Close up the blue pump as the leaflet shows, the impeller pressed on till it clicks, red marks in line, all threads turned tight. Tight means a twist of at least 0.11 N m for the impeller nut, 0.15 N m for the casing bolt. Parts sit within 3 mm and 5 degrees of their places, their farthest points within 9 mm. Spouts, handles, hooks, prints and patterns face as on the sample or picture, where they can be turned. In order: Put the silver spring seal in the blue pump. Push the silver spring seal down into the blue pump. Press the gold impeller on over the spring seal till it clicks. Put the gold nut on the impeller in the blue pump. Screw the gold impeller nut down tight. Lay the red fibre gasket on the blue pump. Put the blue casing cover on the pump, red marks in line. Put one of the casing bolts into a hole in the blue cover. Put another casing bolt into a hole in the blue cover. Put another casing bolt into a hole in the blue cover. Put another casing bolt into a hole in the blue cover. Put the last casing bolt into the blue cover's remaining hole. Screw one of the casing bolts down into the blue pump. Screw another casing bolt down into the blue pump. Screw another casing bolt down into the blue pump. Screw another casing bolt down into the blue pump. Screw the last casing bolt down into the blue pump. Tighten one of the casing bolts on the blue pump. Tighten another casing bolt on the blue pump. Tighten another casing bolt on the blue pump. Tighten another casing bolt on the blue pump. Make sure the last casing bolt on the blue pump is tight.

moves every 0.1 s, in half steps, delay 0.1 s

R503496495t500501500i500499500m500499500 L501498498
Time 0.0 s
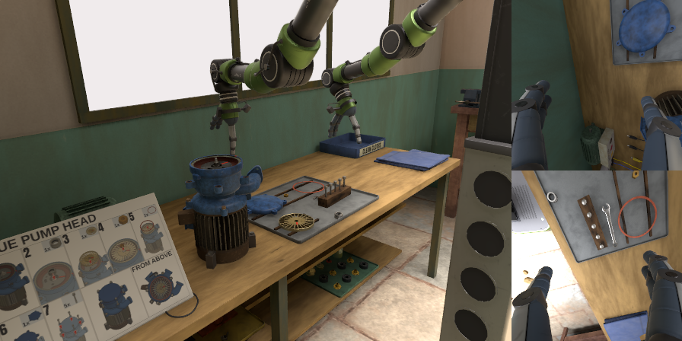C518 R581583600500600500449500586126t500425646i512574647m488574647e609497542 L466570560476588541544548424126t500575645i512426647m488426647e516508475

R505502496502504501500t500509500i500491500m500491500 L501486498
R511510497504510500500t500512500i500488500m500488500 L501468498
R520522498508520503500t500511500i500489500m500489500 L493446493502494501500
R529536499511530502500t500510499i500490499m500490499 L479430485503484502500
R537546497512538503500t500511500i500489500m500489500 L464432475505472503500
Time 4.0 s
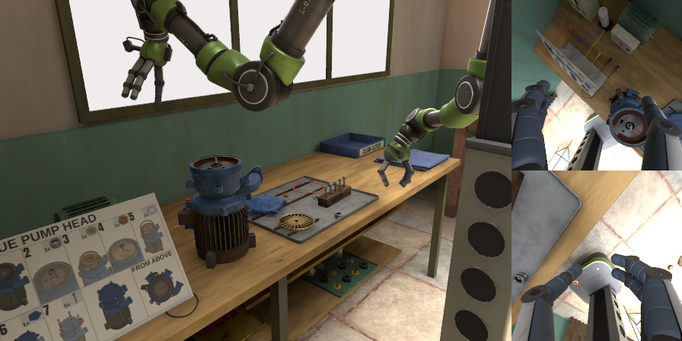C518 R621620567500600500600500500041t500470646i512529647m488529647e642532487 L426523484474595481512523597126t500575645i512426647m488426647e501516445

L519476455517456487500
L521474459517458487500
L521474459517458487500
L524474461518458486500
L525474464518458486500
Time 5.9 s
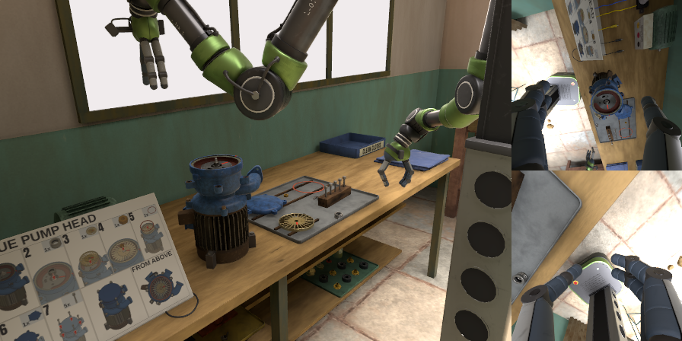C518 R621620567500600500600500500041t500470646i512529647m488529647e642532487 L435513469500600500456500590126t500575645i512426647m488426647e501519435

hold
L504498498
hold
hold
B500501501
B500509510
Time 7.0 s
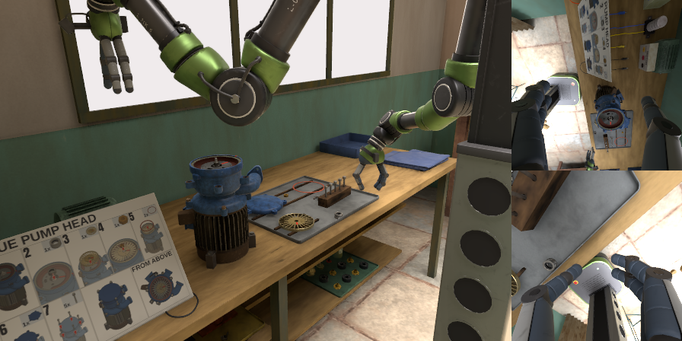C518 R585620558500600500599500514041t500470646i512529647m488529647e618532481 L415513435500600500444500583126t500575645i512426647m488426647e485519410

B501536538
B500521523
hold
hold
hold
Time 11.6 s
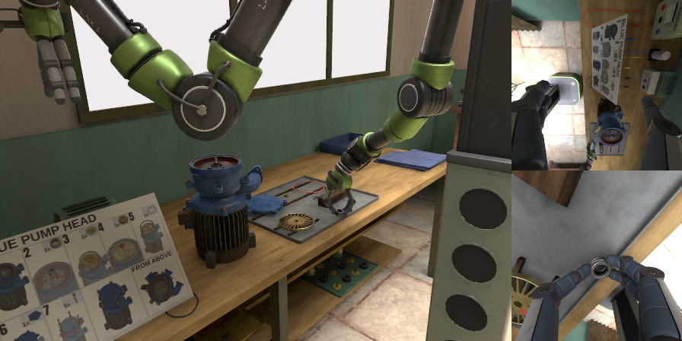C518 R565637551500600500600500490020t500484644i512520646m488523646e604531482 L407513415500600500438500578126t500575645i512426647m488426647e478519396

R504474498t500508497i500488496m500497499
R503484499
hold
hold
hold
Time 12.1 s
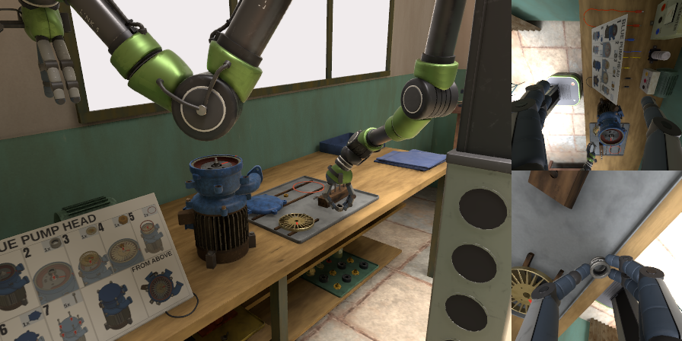C518 R565634551500600500600500490021t500484644i512520646m488523646e604532479 L407513415500600500438500578126t500575645i512426647m488426647e478519396

R496510507
R490520513
R485528517
R486530515
R491528511
R497522505
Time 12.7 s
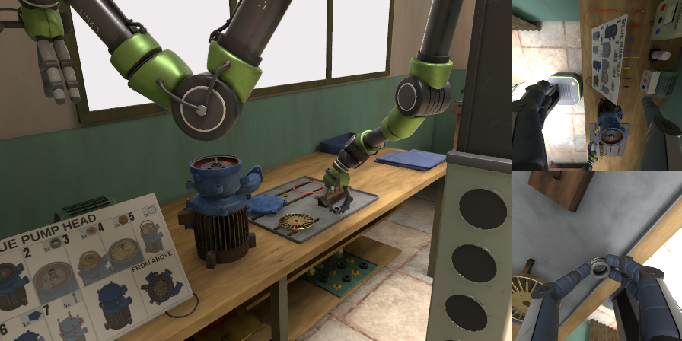C518 R563639553500600500600500490021t500484644i512520646m488523646e602530487 L407513416500600500438500578126t500575645i512426647m488426647e478519396

hold
R501506498
hold
hold
hold
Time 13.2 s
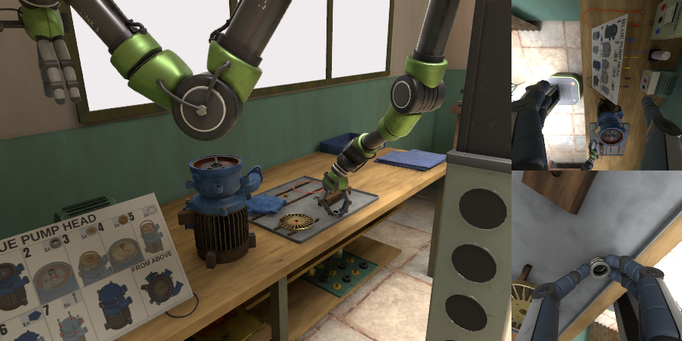C518 R563641554500600500600500490021t500484644i512520646m488523646e601530489 L407513415500600500438500578126t500575645i512426647m488426647e478519396

Rt500506498i500490497m500498500
Rt500502499i500497499m500499500
Rt500499500i500501500m500501500
Rt500498500i500502500m500502500
Rt500497500i500503500m500504500
Rt500496500i500504500m500504500
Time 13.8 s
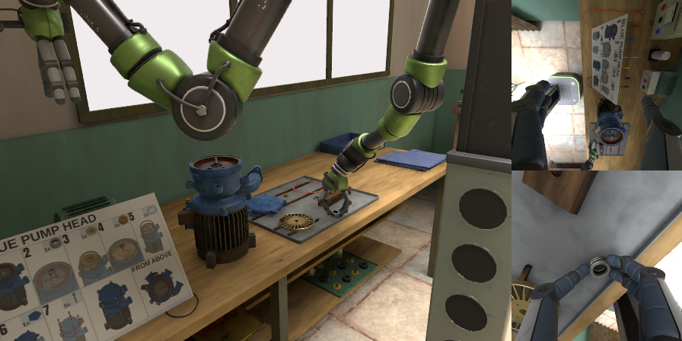C518 R563641554500600500600500490025t500481645i512523647m488525646e601530489 L407513415500600500438500578126t500575645i512426647m488426647e478519396

Rm500502500
Rt500495500m500499500
Rm500499500
hold
hold
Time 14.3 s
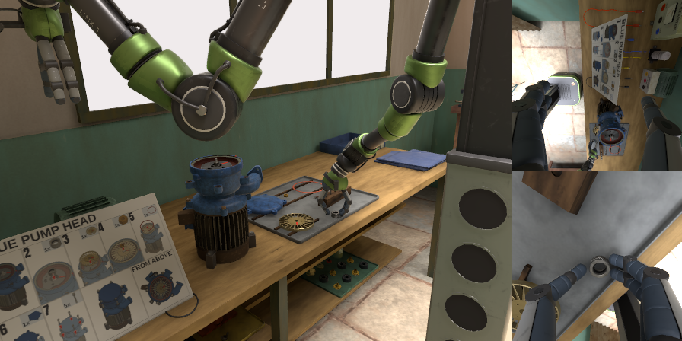C518 R563641554500600500600500490035t500474645i512526647m488526646e601530489 L407513415500600500438500578126t500575645i512426647m488426647e478519396

Rt500498501m500500501
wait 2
R503500499t500505500i500495500m500495500
R506502499
Rt500505500i500495500m500495500
R503500499t500505500i500495500m500495500
Rt500505500i500495500m500495500
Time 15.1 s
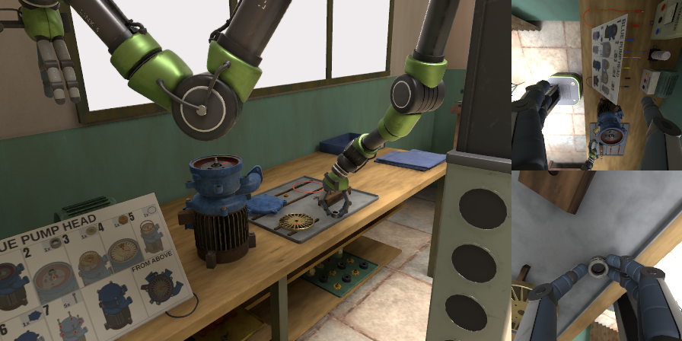C518 R563642554500600500600500490024t500479646i512520647m488521647e601530489 L407513415500600500438500578126t500575645i512426647m488426647e478519396

Rt500501500i500494500m500498500
Rt500504499i500497499m500497499
Rt500510496i500493497m500492497
Rt500517493i500489495m500488496
R503498499t500518492i500487495m500487495
R503488499t500517493
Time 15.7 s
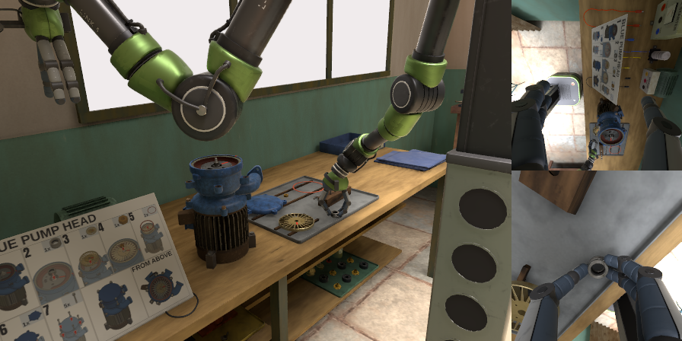C518 R563641554500600500600500490021t500481645i512519646m488519646e601530489 L407513415500600500438500578126t500575645i512426647m488426647e478519396

R501478498t500516494
R501468498i500486495m500487495
R501462498
R502466497
R503474499
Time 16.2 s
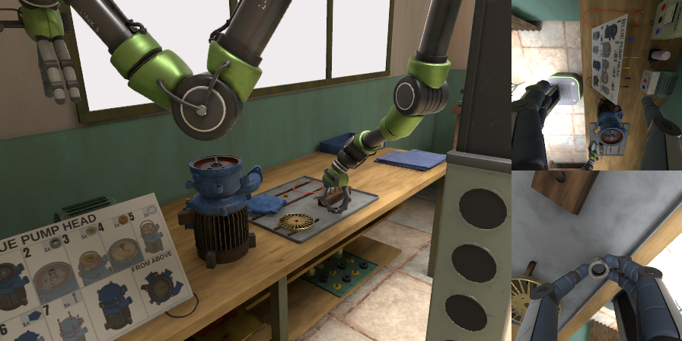C518 R563636554500600500600500490020t500482644i512519646m488519646e603531484 L407513415500600500438500578126t500575645i512426647m488426647e478519396

R503484499
R502492501
hold
hold
R501480498
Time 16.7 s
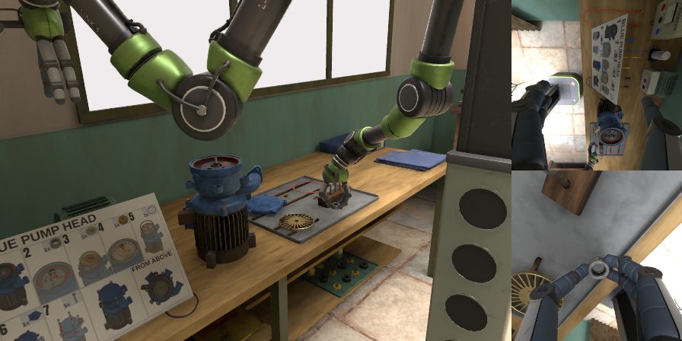C518 R563634554500600500600500490020t500482644i512519646m488519646e603531483 L407513416500600500438500578126t500575645i512426647m488426647e478519396

R496460495
R478432486500496500500
R455414474500490500500
R437398465500484500500
R427392459500478500500
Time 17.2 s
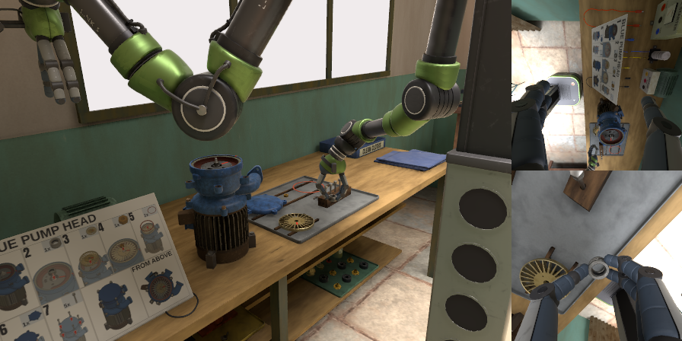C518 R557621551500600501600500495020t500482644i512519646m488519646e605532475 L407513415500600500438500578126t500575645i512426647m488426647e478519396

R423390457500476500500
R420388457502472501500
R422388456502470501500
R422388456502468501500
R422388456500468500500
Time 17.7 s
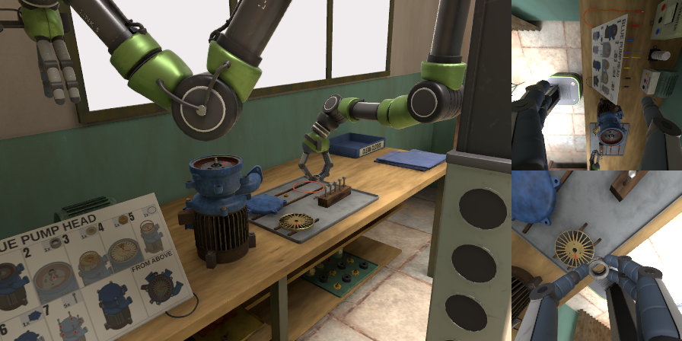C518 R540598542500600502599500514020t500482644i512519646m488519646e605532471 L407513415500600500438500578126t500575645i512426647m488426647e478519396

R422388456500466500500
R420388457501466498500
R422390456501464498500
R415396454501464498500
R411404449500464500500
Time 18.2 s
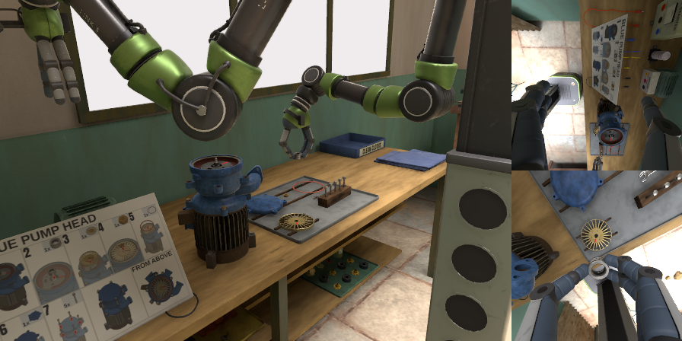C518 R523575533501600504592498538020t500482644i512519646m488519646e599532476 L407513415500600500438500578126t500575645i512426647m488426647e478519396

R400422445500464500500
R390442438500464500500
R382464436500466500500
R377480433500468500500t500514495
R377490433501470498500
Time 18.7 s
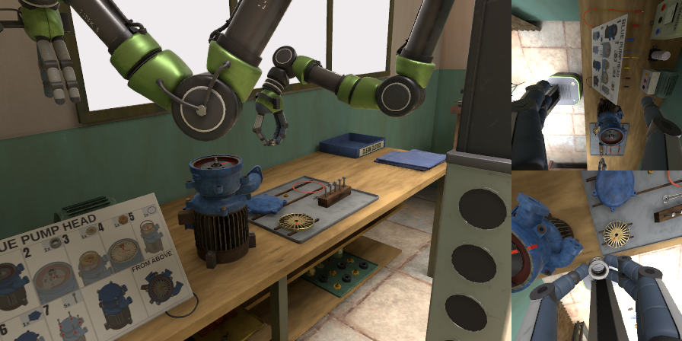C518 R500564521501600504580497560020t500482644i512519646m488519646e585528483 L407513415500600500438500578126t500575645i512426647m488426647e478519396

R377496433503472499500
R380496432502474501500
R383498434502478501500
R398496441499482502500
R415498452499486502500
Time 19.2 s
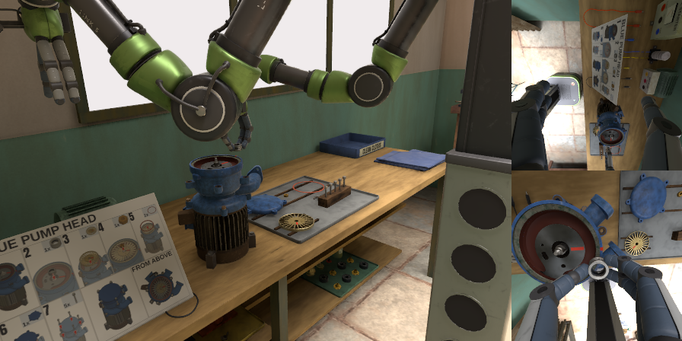C518 R475564507501600506568495573020t500482645i512518646m488519646e566521484 L407513415500600500438500578126t500575645i512426647m488426647e478519396

R438498464
R458498476
R478498486
hold
hold
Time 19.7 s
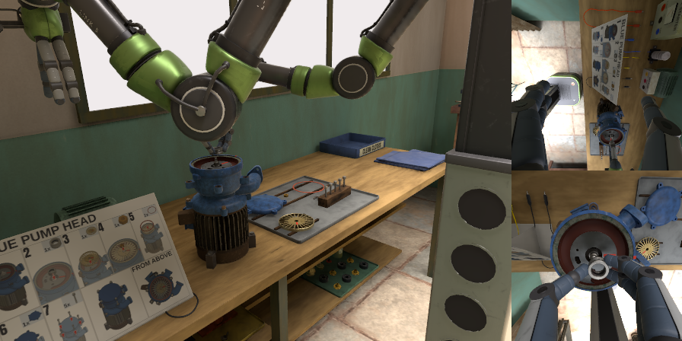C518 R466564502500600505565496575020t500482645i512518646m488519646e559517484 L407513415500600500438500578126t500575645i512426647m488426647e478519396

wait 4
R504498500
hold
hold
R500506500
R497516498
R495528497
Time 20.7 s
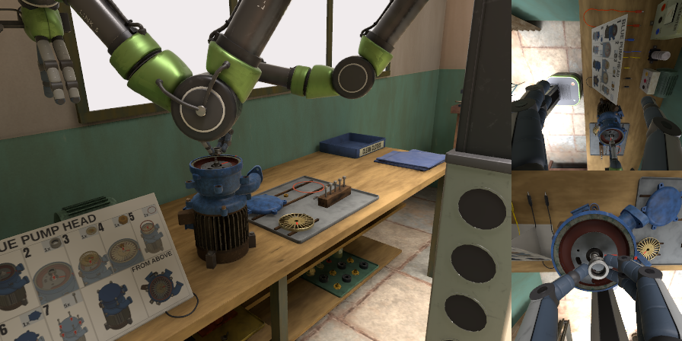C518 R465565502500600505566496575020t500482645i512518646m488519646e559517484 L407513415500600500438500578126t500575645i512426647m488426647e478519396

R497534498
R501534498
R503528499
R503518499
R503508499
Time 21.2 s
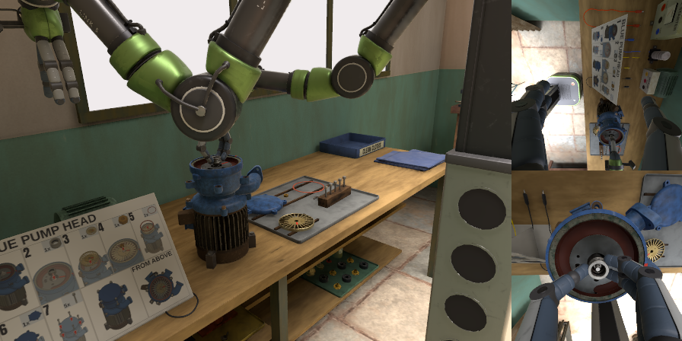C518 R465571502500600505565496575020t500482644i512518646m488519646e559517484 L407513415500600500438500578126t500575645i512426647m488426647e478519396

hold
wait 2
R504502498
R504504498
R504506498
R503506499
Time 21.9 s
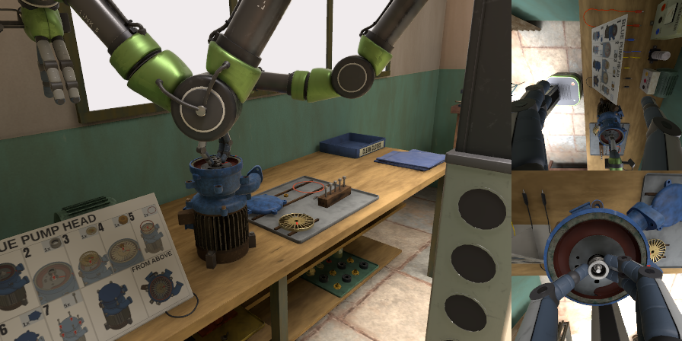C518 R465572501500600505566496575020t500482644i512518646m488519646e559517484 L407513415500600500438500578126t500575645i512426647m488426647e478519396

R503504499
hold
hold
R503498499
hold
hold
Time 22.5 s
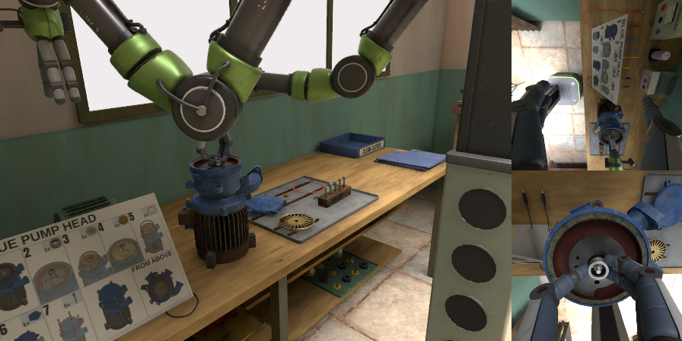C518 R465572501500600505566496575020t500482644i512518646m488519646e559517484 L407513415500600500438500578126t500575645i512426647m488426647e478519396

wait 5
Rt500510497i500490497m500491498
Rt500503499i500497499m500497499
Rt500499500i500501500m500501500
Rt500498500i500502500m500502500
Rt500497500i500502500m500503500
Rm500502500
Ri500501500
hold
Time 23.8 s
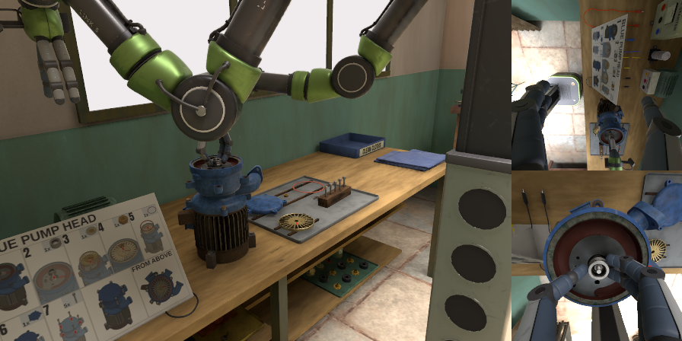C518 R465572501500600505565496575028t500478645i512522647m488522646e559517484 L407513415500600500438500578126t500575645i512426647m488426647e478519396

Rm500499500
Rt500499500i500501500m500499500
Rm500501500
R503500499t500498500i500501500
Ri500501500
R503498499
R503492499t500499501
R504486500
R504480500
R504476500
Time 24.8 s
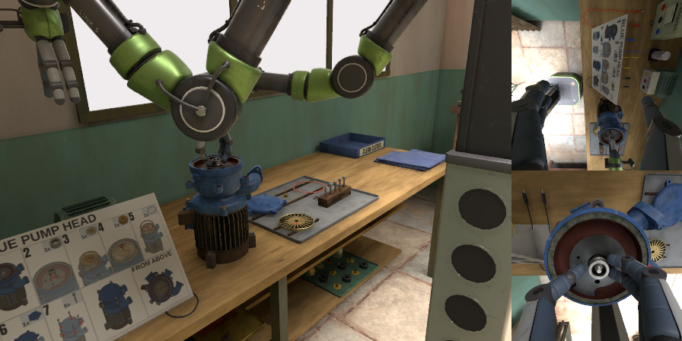C518 R465571501500600505565496575031t500475646i512523647m488523646e559517484 L407513415500600500438500578126t500575645i512426647m488426647e478519396

R503476499
R503482499
hold
hold
hold
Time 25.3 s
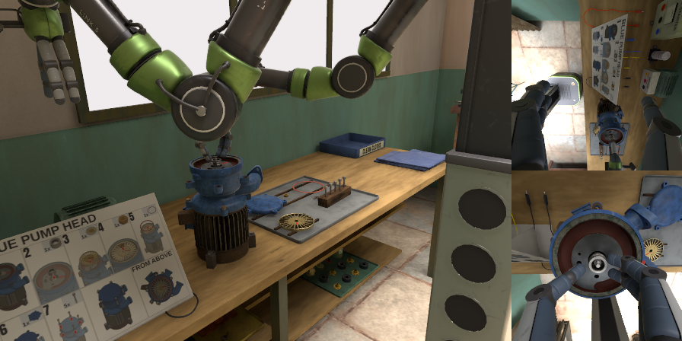C518 R465568501500600505565496575031t500475646i512523647m488523646e559517484 L407513415500600500438500578126t500575645i512426647m488426647e478519396

Rt500501500i500499500
Rt500510500i500491500m500492500
R503498499497500501500t500503499i500498499m500499500
R503496499496500500500t500508497i500494498m500494499
R502496501496500500500t500506500i500495500m500496500
R502496501496500500500t500503501i500497501
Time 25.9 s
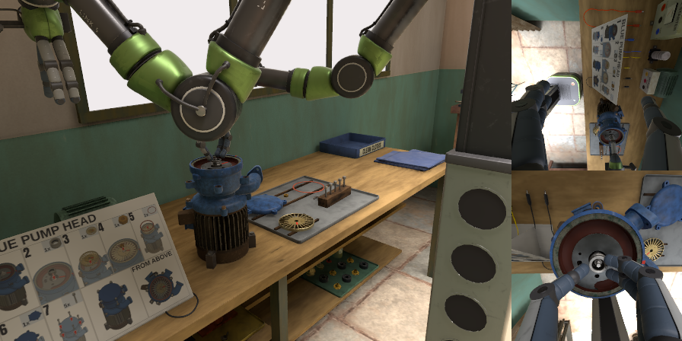C518 R465568501500600504565497576019t500482644i512518646m488519646e558516484 L407513415500600500438500578126t500575645i512426647m488426647e478519396

R503498502494500501500t500502501i500497501m500497501
R504498500494500501500t500501500i500497500m500496500
R504498500496500500500t500505498i500496499m500497499
Rt500512496i500492497m500492497
R503500499t500502499i500498499m500498499
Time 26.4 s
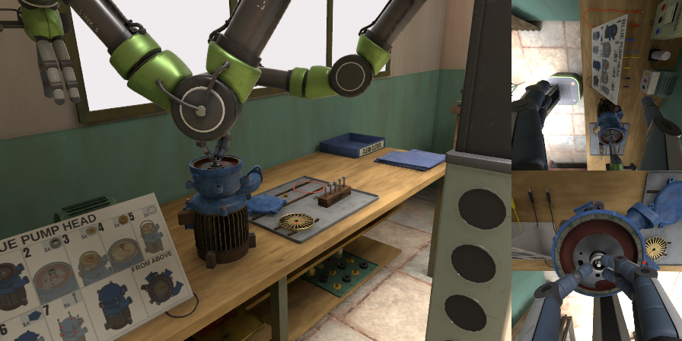C518 R464568501500600501565499576009t500487644i512513646m488513646e558516485 L407513415500600500438500578126t500575645i512426647m488426647e478519396

R503504499t500505499i500495499m500495499
R503508499499500502500t500494503i500503502m500502502
hold
R503504502t500495502
Ri500503501
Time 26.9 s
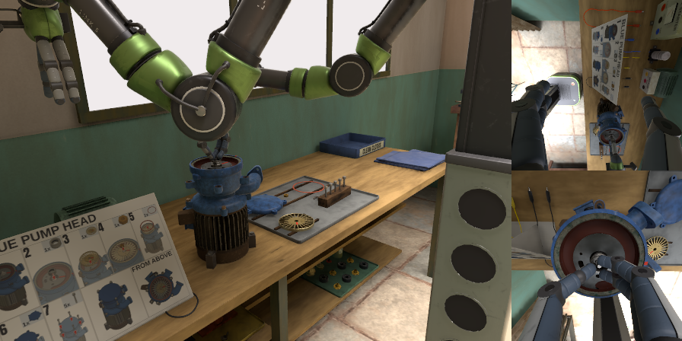C518 R464568501500600500565500576005t500488645i512510646m488510646e558516485 L407513415500600500438500578126t500575645i512426647m488426647e478519396

R503504502i500504501m500503501
hold
Ri500504502m500504502
Ri500504502m500504502
Ri500505502
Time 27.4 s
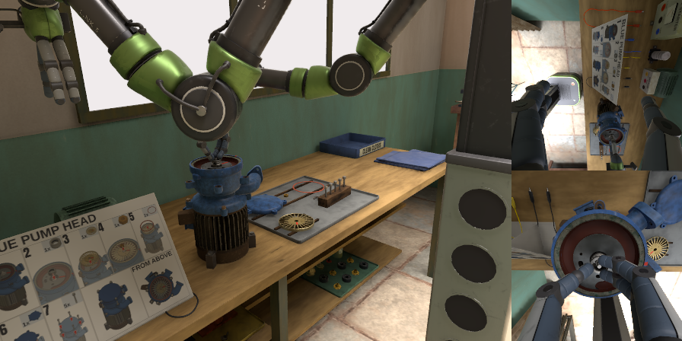C518 R464569501500600500565500576007t500487646i512511646m488511646e558516485 L407513415500600500438500578126t500575645i512426647m488426647e478519396

Rm500504502
hold
R503506502m500504502
R503512502
R503514502
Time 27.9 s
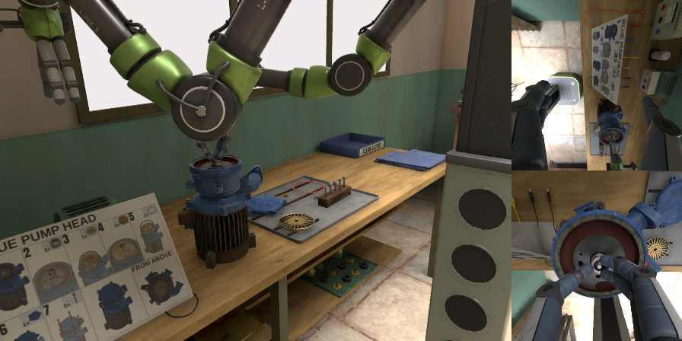C518 R464569501500600500565500576009t500487646i512513647m488513647e557516486 L407513415500600500438500578126t500575645i512426647m488426647e478519396

R503514499m500503501
R503512499i500500501
R503512499i500499500
R503514499m500501501
R504516498
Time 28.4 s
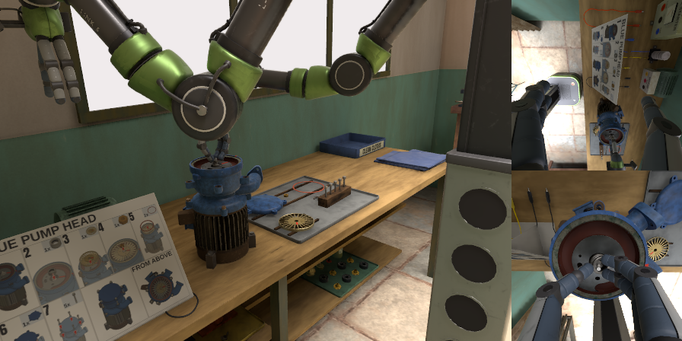C518 R464570502500600500566500576011t500487646i512515647m488514647e557516486 L407513415500600500438500578126t500575645i512426647m488426647e478519396

Ri500498500m500501501
R504516498m500500501
Ri500497500
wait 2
R504518498i500496499
Rm500499500
hold
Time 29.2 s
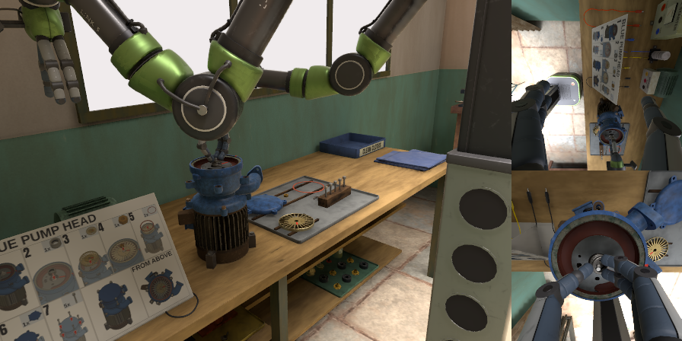C518 R464570502500600501566500576010t500486646i512514647m488513647e557515486 L407513415500600500438500578126t500575645i512426647m488426647e478519396

Rt500500499i500496499
Rm500499501
Ri500496500
Ri500498500m500500501
Rt500505498i500496499m500497499
R502518497t500506498
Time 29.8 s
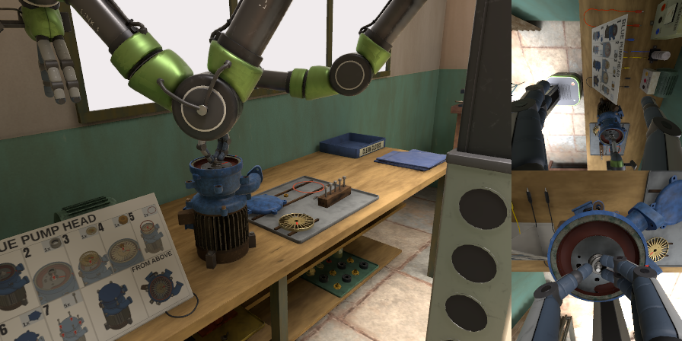C518 R464570502500600501566500575009t500487644i512513646m488513646e557516486 L407513415500600500438500578126t500575645i512426647m488426647e478519396

R502522497
R502524497t500504499
R502526497
hold
hold
R504524498i500497500
